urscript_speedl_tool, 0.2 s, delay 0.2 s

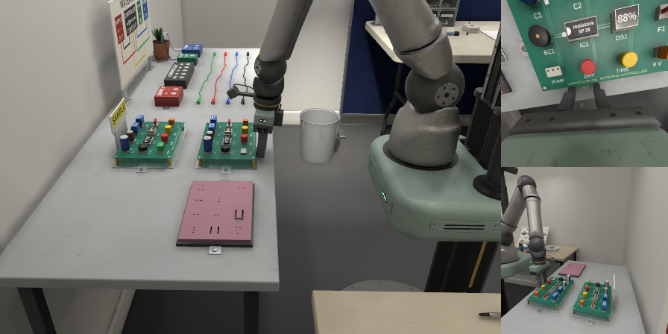R 29 540 1026, -8 100 1, 12 0 99, 34. Base. Camera 559, 0 50 87, 100 0 0

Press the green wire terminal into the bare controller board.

speedl(in_tool([0.000, 0.000, 0.000, 0.00, 0.00, 0.00]), a=5)
rq_move(255)
set_base([0.000, 0.000, 0.00])
